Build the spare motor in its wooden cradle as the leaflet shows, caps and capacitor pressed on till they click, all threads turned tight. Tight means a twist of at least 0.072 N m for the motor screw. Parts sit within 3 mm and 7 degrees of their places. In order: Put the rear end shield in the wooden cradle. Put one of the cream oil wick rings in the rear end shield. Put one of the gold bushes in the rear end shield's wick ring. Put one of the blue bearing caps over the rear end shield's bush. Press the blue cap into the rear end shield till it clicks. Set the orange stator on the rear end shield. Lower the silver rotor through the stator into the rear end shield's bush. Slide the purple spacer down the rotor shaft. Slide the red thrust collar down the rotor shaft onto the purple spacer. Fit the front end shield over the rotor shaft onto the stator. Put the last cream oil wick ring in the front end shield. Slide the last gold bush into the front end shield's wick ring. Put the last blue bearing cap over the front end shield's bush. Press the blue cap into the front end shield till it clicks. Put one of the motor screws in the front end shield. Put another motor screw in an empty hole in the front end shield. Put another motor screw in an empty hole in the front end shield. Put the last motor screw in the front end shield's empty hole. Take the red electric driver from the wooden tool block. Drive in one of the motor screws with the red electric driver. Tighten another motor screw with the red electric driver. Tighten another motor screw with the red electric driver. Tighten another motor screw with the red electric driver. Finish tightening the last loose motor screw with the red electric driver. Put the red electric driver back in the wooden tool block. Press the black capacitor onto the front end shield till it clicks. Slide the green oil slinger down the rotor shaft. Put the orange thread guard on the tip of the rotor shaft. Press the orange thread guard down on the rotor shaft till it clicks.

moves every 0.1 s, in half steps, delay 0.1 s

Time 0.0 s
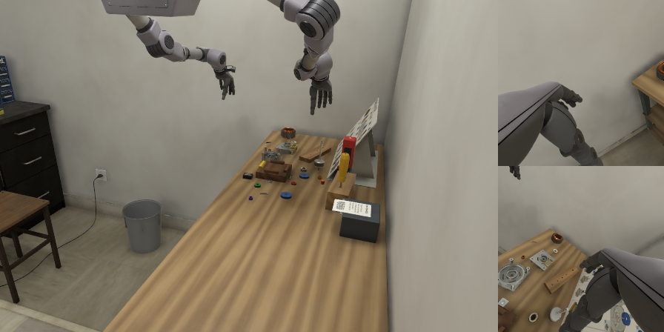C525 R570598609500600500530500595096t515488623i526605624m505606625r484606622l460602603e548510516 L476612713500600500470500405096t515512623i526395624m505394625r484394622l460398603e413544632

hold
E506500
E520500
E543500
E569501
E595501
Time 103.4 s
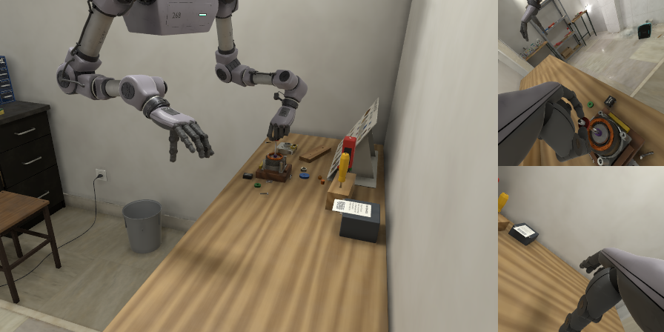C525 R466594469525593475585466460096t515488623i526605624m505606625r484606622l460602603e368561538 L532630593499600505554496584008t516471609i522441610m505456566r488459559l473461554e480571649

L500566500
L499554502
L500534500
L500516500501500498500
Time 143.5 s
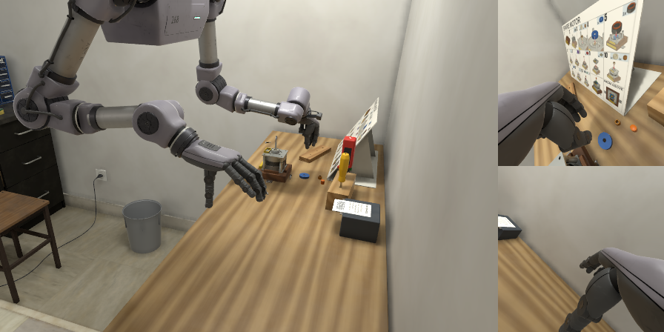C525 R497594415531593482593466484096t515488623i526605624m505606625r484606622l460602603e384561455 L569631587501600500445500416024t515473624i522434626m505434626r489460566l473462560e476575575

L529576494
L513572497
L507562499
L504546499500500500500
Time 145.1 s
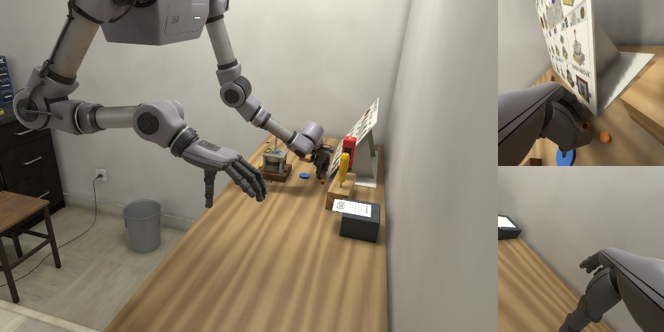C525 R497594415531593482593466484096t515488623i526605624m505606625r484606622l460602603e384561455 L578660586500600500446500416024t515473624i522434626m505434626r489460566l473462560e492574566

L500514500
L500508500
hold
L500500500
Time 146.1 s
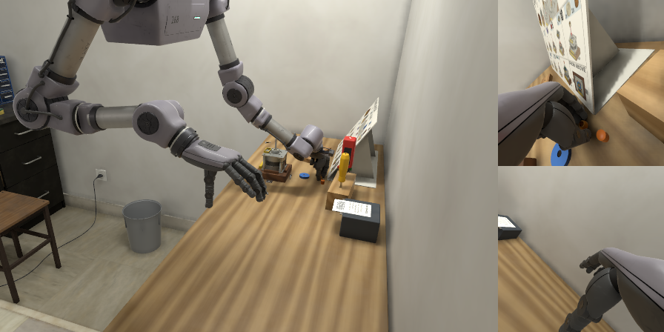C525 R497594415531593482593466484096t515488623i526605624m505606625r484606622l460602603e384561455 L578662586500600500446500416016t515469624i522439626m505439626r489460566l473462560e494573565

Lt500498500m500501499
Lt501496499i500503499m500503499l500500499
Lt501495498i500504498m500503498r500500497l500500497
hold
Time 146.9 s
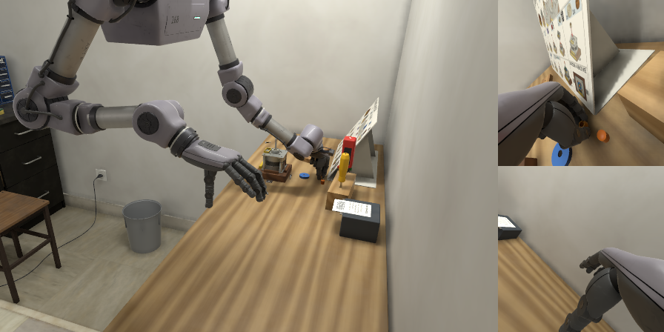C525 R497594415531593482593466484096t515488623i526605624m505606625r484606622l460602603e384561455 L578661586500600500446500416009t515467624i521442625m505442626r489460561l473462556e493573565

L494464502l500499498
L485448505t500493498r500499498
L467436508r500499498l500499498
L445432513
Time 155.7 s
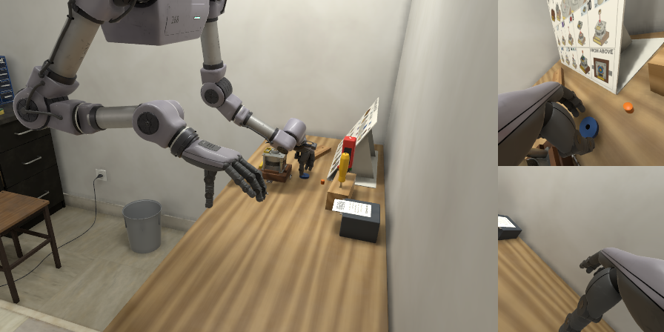C525 R497594415531593482593466484096t515488623i526605624m505606625r484606622l460602603e384561455 L563659590500600500446500416048t515484625i523422625m505422626r489460566l473462559e475576572

L500520500
L499514498
L500506500
hold
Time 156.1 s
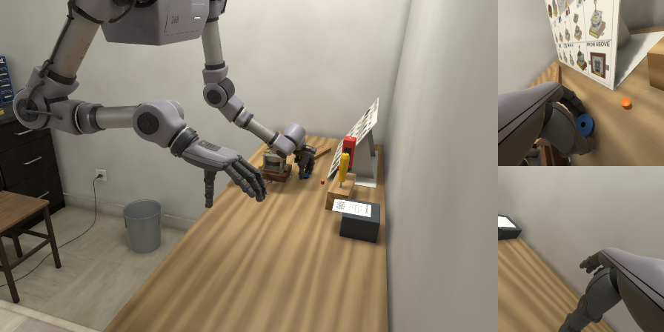C525 R497594415531593482593466484096t515488623i526605624m505606625r484606622l460602603e384561455 L563662589500600500446500416048t515484625i523422625m505422626r489460566l473462559e477576571

hold
Lt500495500i500503500m500504500
Lt500493500i500505500m500505500
Lm500505500
Lt500495500i500505500m500506500
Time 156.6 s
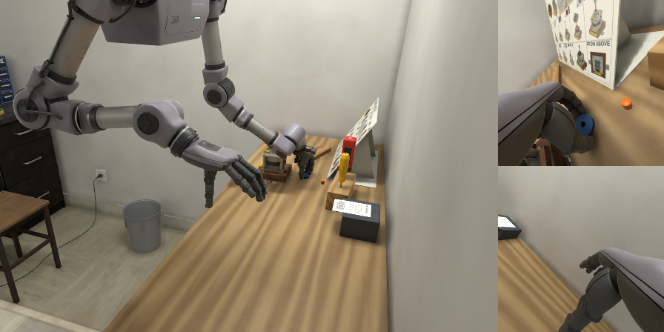C525 R497594415531593482593466484096t515488623i526605624m505606625r484606622l460602603e384561455 L563662590500600500446500416041t515481625i523424625m505425626r489460566l473462559e477576571

Lt500499500i500501500m500501500
Lt501495499i500502500m500502499r500500499l500500499
Lt501494499m500502499r500500497l500500497
L500496500t500493499i500503500m500504499
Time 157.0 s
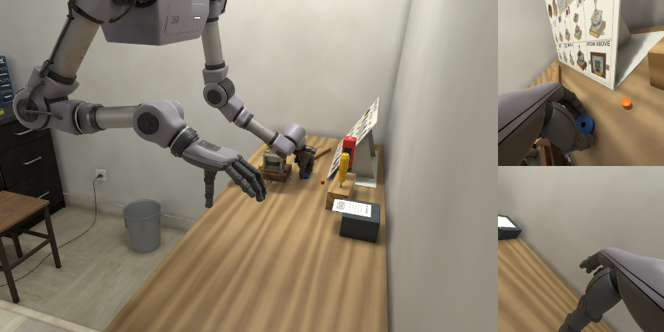C525 R497594415531593482593466484096t515488623i526605624m505606625r484606622l460602603e384561455 L563662590500600500446500416036t515478625i523427625m505427626r489460565l473462559e477576571

L502490499m500505499r500500497
L500484500i500503499r500500497l500500498
L500472500l500500498
L497454500r500499498
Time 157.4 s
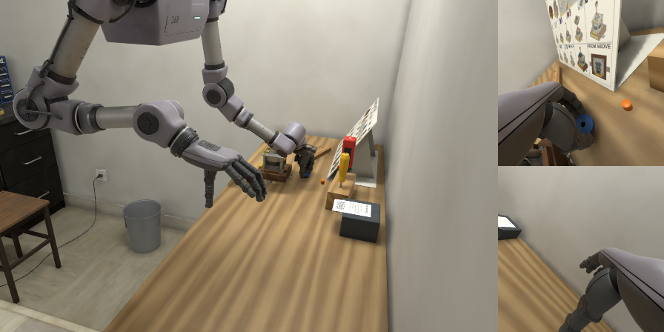C525 R497594415531593482593466484096t515488623i526605624m505606625r484606622l460602603e384561455 L563660590500600500446500416035t515478625i523428625m505427626r489460561l473462556e475576572

L496434501
L494414502r500499499l500499499
L494400502
L494392502
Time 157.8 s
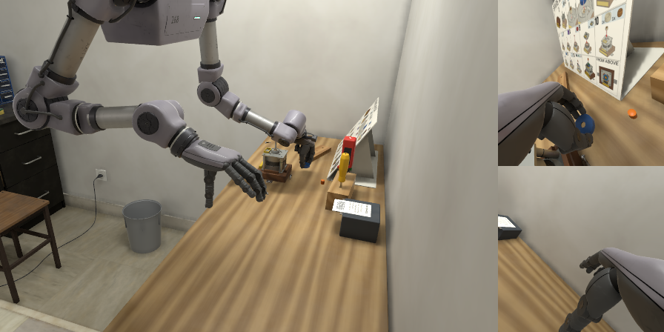C525 R497594415531593482593466484096t515488623i526605624m505606625r484606622l460602603e384561455 L562647590500600500446500416035t515478625i523428625m505428626r488459560l473462554e470576576

L490392504
L481390506
L461408513
L432436522
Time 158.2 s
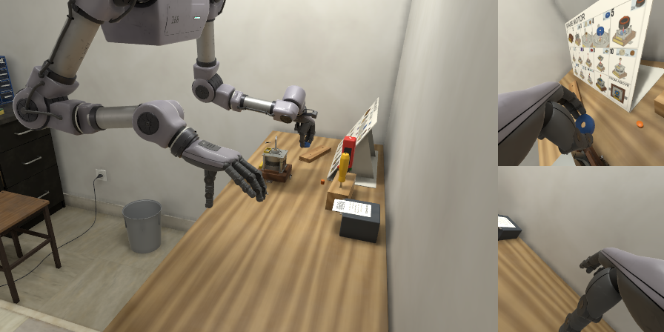C525 R497594415531593482593466484096t515488623i526605624m505606625r484606622l460602603e384561455 L560625590500600500446500416035t515478625i523428625m505428626r488459559l473461554e465574583

L413468528
L410486528
L419496525
L433500521
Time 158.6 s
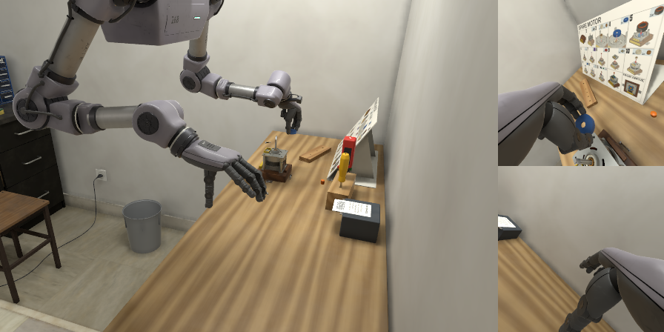C525 R497594415531593482593466484096t515488623i526605624m505606625r484606622l460602603e384561455 L544616595500600500446500416035t515478625i523428625m505428626r488459559l473461554e451567596

L446502517
L462502511
L475500508
hold
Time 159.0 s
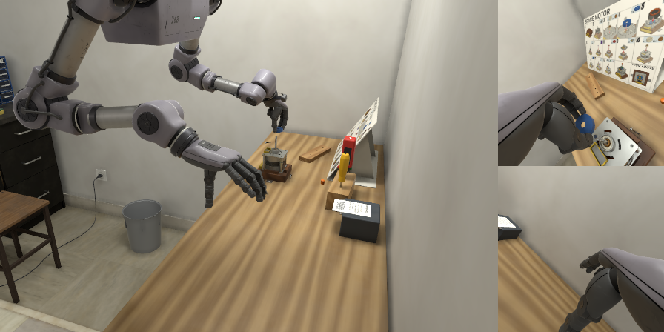C525 R497594415531593482593466484096t515488623i526605624m505606625r484606622l460602603e384561455 L532616599500600500446500416035t515478625i523428625m505428626r488459559l473461554e441560603

hold
hold
hold
L501508492498500501500
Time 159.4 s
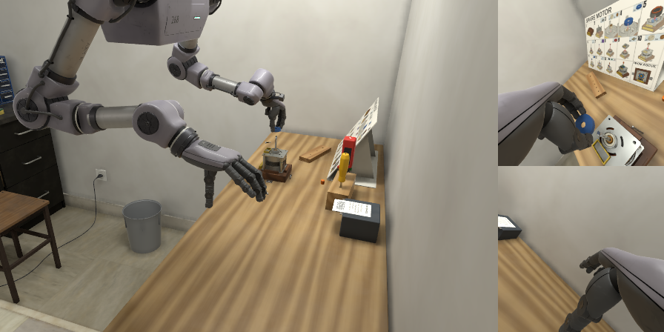C525 R497594415531593482593466484096t515488623i526605624m505606625r484606622l460602603e384561455 L531616599500600500446500416035t515478625i523428625m505428626r488459559l473461554e440559604

L501514483
L503518479500500503500
L504516480500500503500
L504512483500500503500
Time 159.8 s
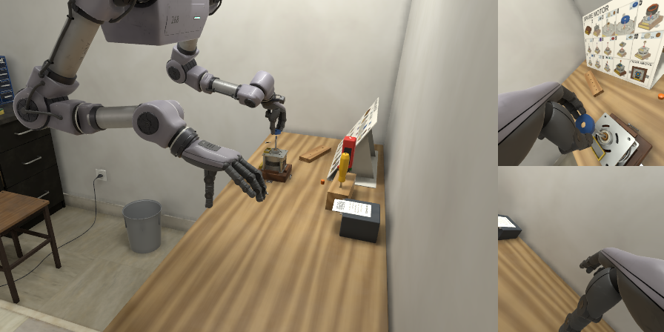C525 R497594415531593482593466484096t515488623i526605624m505606625r484606622l460602603e384561455 L531618597499600499446499416035t515478625i523428625m505428626r488459559l473461554e440562599

L502510487500500503500
L499508493
L500508497
L500506500
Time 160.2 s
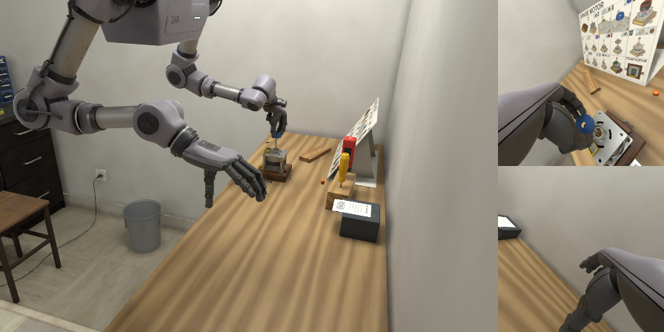C525 R497594415531593482593466484096t515488623i526605624m505606625r484606622l460602603e384561455 L532621594497600499446498416035t515478625i523428625m505428626r488459559l473461554e440565594

L500506500
L500508500
L500510500
L500516500
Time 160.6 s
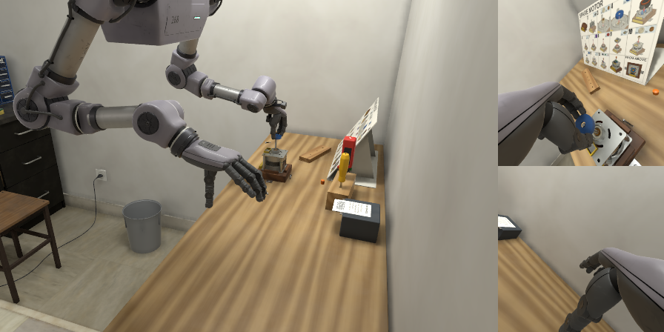C525 R497594415531593482593466484096t515488623i526605624m505606625r484606622l460602603e384561455 L532622594497600499446498416035t515478625i523428625m505428626r488459559l473461554e440565593

L500522500
L498536501
L500546500
L500542500
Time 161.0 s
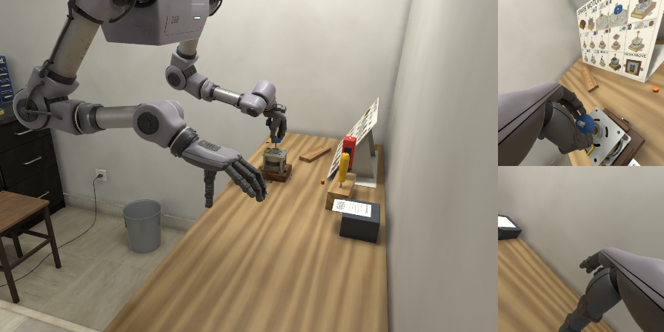C525 R497594415531593482593466484096t515488623i526605624m505606625r484606622l460602603e384561455 L532627594497600499446498416035t515478625i523428625m505428626r488459559l473461554e440566591

L502530499
L501518502
L500512500
L500506500
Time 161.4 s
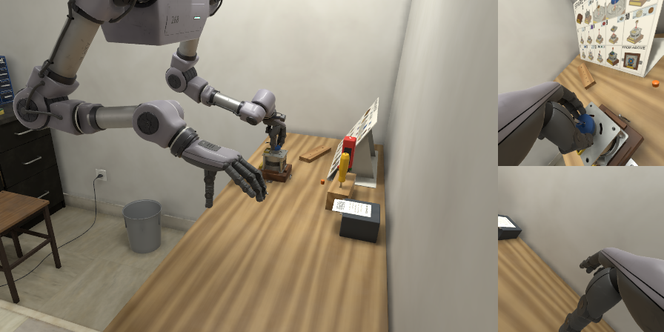C525 R497594415531593482593466484096t515488623i526605624m505606625r484606622l460602603e384561455 L532634594497600499446498416035t515478625i523428625m505428626r488459559l473461554e441567589

L500506500
L500506500
L500504500
L500502500
